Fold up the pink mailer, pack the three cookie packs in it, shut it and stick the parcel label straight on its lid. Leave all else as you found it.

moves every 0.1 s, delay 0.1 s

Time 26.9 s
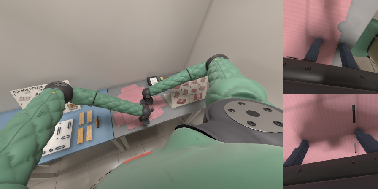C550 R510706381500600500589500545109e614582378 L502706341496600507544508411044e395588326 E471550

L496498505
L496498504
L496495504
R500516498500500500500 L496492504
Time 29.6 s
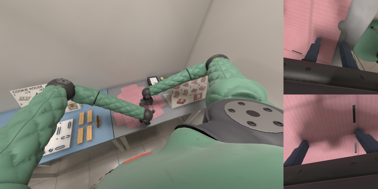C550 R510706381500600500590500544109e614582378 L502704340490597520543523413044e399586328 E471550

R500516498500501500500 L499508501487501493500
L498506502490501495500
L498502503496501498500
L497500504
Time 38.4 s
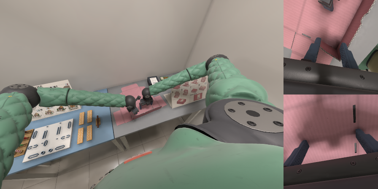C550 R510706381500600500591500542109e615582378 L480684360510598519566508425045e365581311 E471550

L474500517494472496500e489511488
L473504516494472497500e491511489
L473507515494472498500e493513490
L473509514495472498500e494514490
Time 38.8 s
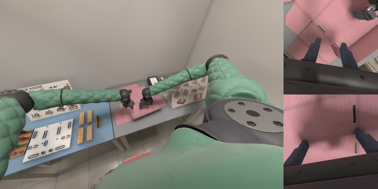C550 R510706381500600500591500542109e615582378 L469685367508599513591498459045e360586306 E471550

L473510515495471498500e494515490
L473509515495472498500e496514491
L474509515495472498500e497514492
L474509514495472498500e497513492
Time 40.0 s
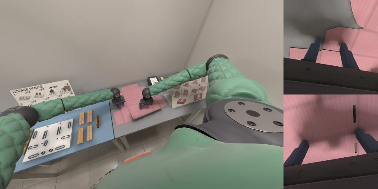C550 R510706381500600500591500542109e615582378 L447704381507600503591492541045e359601298 E471550

L500504499
L500508500
L502506501
L504501502
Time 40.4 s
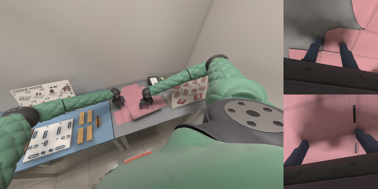C550 R510706381500600500591500542109e615582378 L447706381507600503591492541045e360603298 E471550

L506499502
L505498502
L503495501
L503490501e502494505
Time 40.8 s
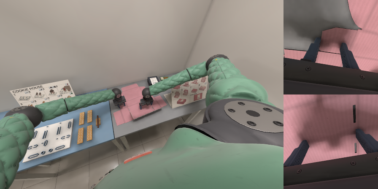C550 R510706381500600500591500542109e615582378 L449706382507600503591493541047e361603299 E471550

L504485501
L505482502
L508481503
L508483503
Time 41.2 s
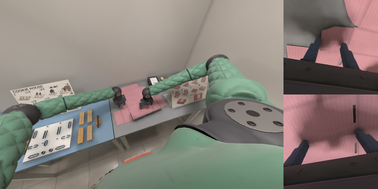C550 R511706382500600500591500542109e616582378 L450700382507600503591493542047e361599301 E471550

L498503499501501499497
L488522494
L489525493e500512494
L495515497
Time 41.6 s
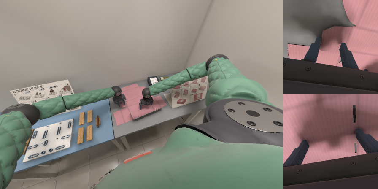C550 R510706381500600500591500542109e615582378 L448703382507600503591492541044e360601299 E471550

L501505500
L504502500
L505500501
L504498501
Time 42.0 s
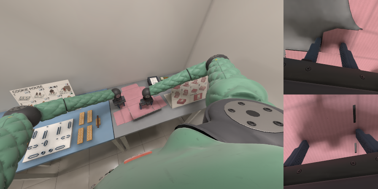C550 R510706381500600500591500542109e615582378 L449706382507600503591492541045e361602299 E471550

L504495501501500498500
L504490501502500496500
L504487501503500493500
L504486501504500491500
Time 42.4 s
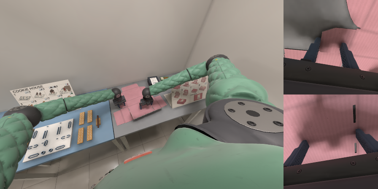C550 R511706381500600500591500542109e616582378 L450704382510599504591489541047e359602297 E471550

L505487501505500490500
L506486502505500489500
L508487503505500490500
L509489503504500492500
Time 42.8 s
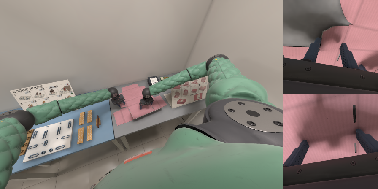C550 R511706382500600500591500542109e616582378 L451698383524597511588474540045e355604292 E471550

L506493501502500495500
hold
L500498499
hold
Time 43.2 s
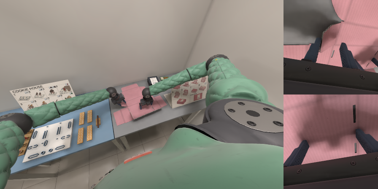C550 R510706381500600500591500542109e616582378 L453696384529595513586469539044e354604290 E471550

hold
hold
L505492502501500499500e503497505
L511486504501500498497e504496507
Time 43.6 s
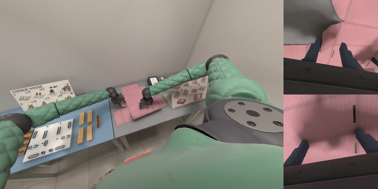C550 R510706381500600500591500542109e616582378 L454695384529595513586468539044e354604291 E471550

L519484508501500498500e510497512
L523488510
L526492512500500501500
L527498511499500503492
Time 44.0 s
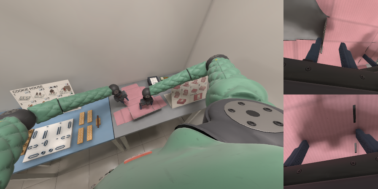C550 R510706382500600500591500542109e616582378 L463690388530594514586467539042e359603297 E471550

L526506510498500504500
L523512509498500504495e531504523
L519516508498500505500
L514518506499500505500
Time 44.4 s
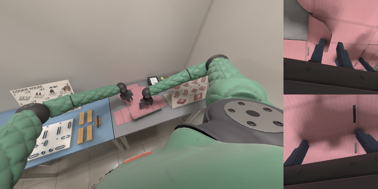C550 R510706381500600500591500542109e615582378 L473695393524597510588474540029e371604306 E471550

L510518503499500504500
L506515502498500504500
L504511501
L502507500499500502500
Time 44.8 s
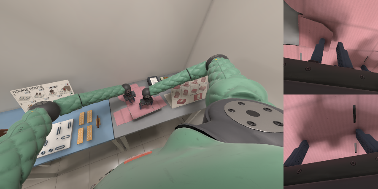C550 R510706381500600500591500542109e615582378 L476702394519598508589480540029e378607309 E471550

L500504499
L498498499500500501507
L491481495500500502500e493488502
R502513497500498500476 L483465490499500503522e484476502
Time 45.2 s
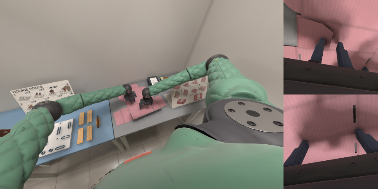C550 R510706381500600500591500542109e615582378 L475700393516598508590482541036e377604309 E471550

R505495498502490500500 L483461483497500506500
R508473499503481501460 L492466476496500508517
R509454499505476501470e520475494 L510476469497500508500
R511449496506475501481e520471493 L527488463497500506517
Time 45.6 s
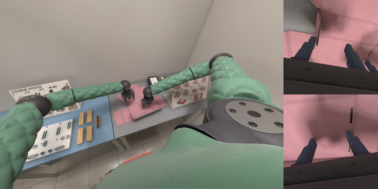C551 R513696380499600504579499561061e622575373 L473687383507600503591492541068e372594308 E471550

R517463490507474499500 L534500461497500505500
R522480486508474498496 L530510465498500505511e523508511
R525494483509474497500 L520527476
R528501481509474496496 L510539486499500501500
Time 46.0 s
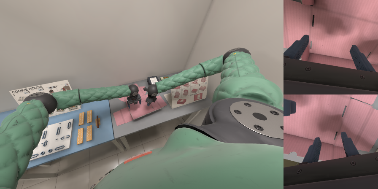C550 R521686376497599515550488586047e632568368 L484691370500600501591499541097e378597313 E471550

R528503480509475496500 L503537493
R528503480510475497495 L500526497
R530502479510474497500 L499517498e509510500
R530502478510474497496 L500511498
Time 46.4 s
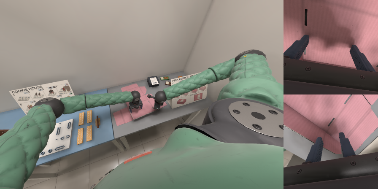C551 R534688367493596527513474596038e643567358 L485704368500600500591500542097e381605311 E471550

R529502478510475497500 L500506499
R527504479510475497496 L500507498
R526510483510474496500e522499474 L499509499
R521518489509477497500e516502481 L499513499
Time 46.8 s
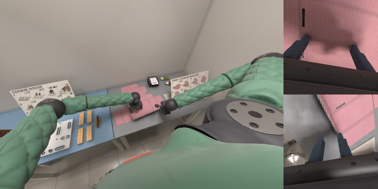C550 R546690360485592537475460588030e654565347 L485706369500600500591500542097e382606312 E471550

R510531501506485498500e497512501 L499514499
R497537515502493499513
R490519526498499499500
R487494529495500498530
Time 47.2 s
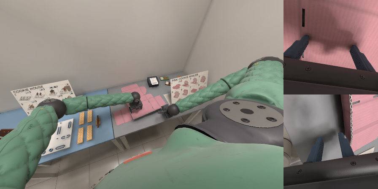C550 R547702366482590539462457582043e651570351 L485706370500600500591500542097e382606313 E471550

R478484523495500501500
R470487511496500505509
R464491500496500508500
R463494492496500509487
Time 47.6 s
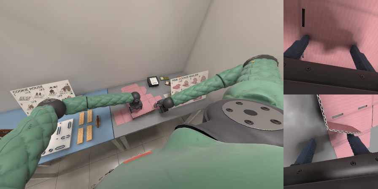C550 R535697372477592532465461585072e647570355 L485706370500600500591500542097e382606313 E471550

R465497488495500509500e485507514
R470499487493500507463e485504515
R475499488491499505500
R481500488490498502467
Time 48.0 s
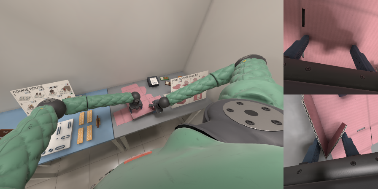C550 R522697367468592523468467589035e641572361 L485706370500600500591500542097e382606313 E471550

R486500489491497500500
R489500492494498499497
R495500495496499499500
R498497499498500499528
